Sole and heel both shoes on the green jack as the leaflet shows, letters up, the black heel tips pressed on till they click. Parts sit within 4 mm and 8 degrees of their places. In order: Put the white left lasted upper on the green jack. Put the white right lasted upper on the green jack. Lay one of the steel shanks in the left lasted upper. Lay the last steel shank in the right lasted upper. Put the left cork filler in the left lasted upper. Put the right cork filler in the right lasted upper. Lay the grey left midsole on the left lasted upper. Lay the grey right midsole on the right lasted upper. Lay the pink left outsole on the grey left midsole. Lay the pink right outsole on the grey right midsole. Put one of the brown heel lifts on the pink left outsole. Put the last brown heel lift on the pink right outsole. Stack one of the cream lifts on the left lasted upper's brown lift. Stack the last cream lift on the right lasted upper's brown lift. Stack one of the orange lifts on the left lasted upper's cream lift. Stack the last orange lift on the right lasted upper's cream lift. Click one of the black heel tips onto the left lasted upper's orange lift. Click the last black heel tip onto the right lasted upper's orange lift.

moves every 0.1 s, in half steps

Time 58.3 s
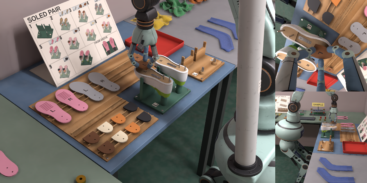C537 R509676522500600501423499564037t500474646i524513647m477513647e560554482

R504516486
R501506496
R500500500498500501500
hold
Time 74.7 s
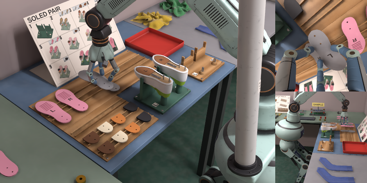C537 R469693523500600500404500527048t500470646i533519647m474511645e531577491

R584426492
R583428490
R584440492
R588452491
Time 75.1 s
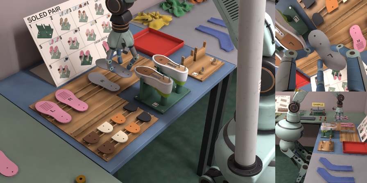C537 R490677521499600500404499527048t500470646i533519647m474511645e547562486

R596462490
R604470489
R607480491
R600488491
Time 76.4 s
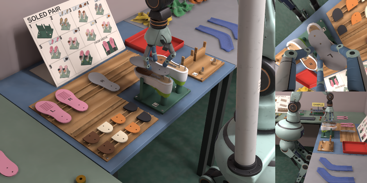C537 R520673518500600500404500527048t500470646i533519647m474511645e568550477

R514504487501498502500
R513504489499496503500
R513502489499496503500
R511502490
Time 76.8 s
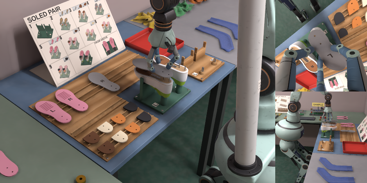C537 R524673515498600500403499524048t500470646i533519647m474511645e570549475

R508504493
R503506497
R500508500
R500510500
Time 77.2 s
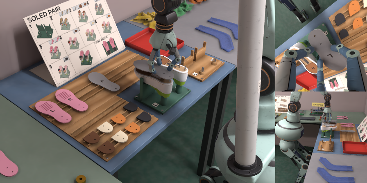C537 R524674514498600500403499524048t500470646i533519647m474511645e571549475

hold
hold
hold
R500508500
R500518500
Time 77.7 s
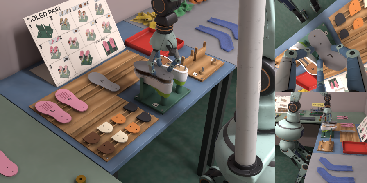C537 R524676514498600500403499524048t500470646i533519647m474511645e570549475

R500522500
R500520500m505501499
R500512500t500498500i493496499m501503500
Rt500491501i500500499m494507501
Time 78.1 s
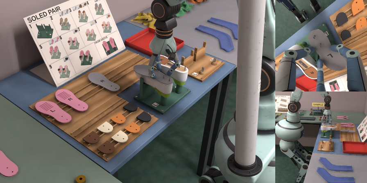C537 R524680514499600499403499524048t500470646i533519647m474511645e567550478

Rt500486501i505503500m489510501
Ri506503500m488510501
hold
Rm496503500
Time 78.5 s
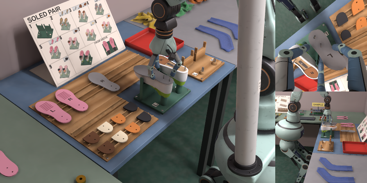C537 R524680514499600499403499524070t500457647i537521647m463521647e567550478

Rm499501500
hold
R500498500
R500492500t500495500i504502500m497502500
R498472501
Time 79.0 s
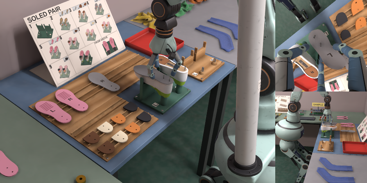C537 R524678514499600499403499524075t500454647i540523647m461523647e568550477

R497454503i503502500
R484456508
R469468515
R453486523
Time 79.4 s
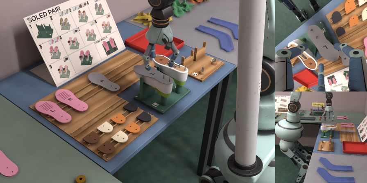C537 R521670516498600500403498524079t500452647i541524647m459524647e571549475

R439496532
R421504540
R407512545500502500500
R402518548
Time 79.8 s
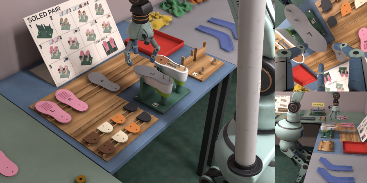C537 R502671525499600499403500525080t500452647i541524647m459524647e559555483

R404520548
R409522544
R415530542502502499500
R431546534
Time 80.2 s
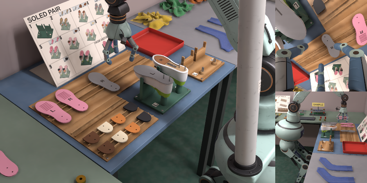C537 R485676534500600499403500525080t500452647i541524647m459524647e544566492

R448564526
R458582521
R463594517
R471584514
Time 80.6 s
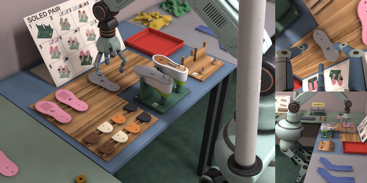C537 R474695539501600499403501526080t500452647i541524647m459524647e533580498

R482564510
R493534504
hold
R500500500
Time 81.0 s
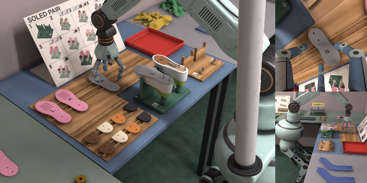C537 R473701540500600500403500526080t500452647i541524647m459524647e529586501

hold
R500502500
R500516500
R500530500
R498530501
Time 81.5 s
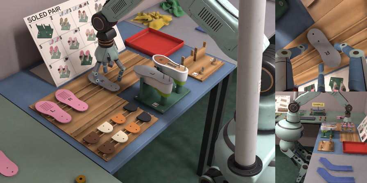C537 R473704540500600500403500526080t500452647i541524647m459524647e529588501

R498526501
R500516500
hold
hold
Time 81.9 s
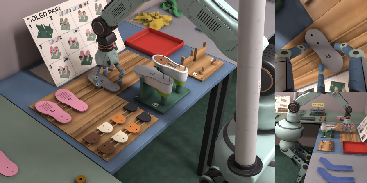C537 R472708540500600500403500526080t500452647i541524647m459524647e527590502

Rt500506500i495497500m505497500
Rt500512500i490494500m510494500
Rt500512500i490494500m510494500
Rt500512500i500500499m510494500
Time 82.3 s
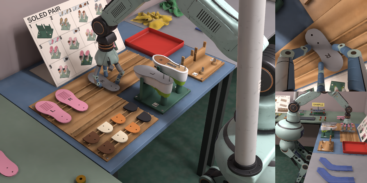C537 R472708540500600500403500526063t500462647i536521647m466519647e527590502

Rt500501499i496498499m502499499
Rt500506498i489494498m508496498
R500498500t500505498i488493498
R502476499
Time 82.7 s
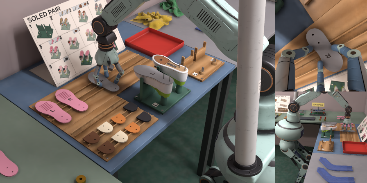C537 R472708540500600500403500526056t500465646i535520647m469515646e528589502

R506448500
R519422500
R532406500
R538398500
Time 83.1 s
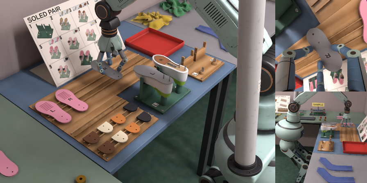C537 R477689540499600500403499526055t500467645i535520647m469514646e534579499

R544400498
R558412497
R575424497
R590444497
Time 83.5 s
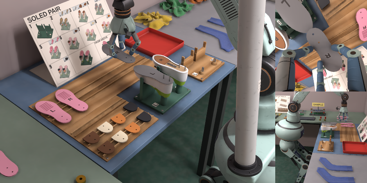C537 R489673539499600500403499526055t500467645i535520647m469514646e547565493

R600462495
R606476495
R606484495
R607486497
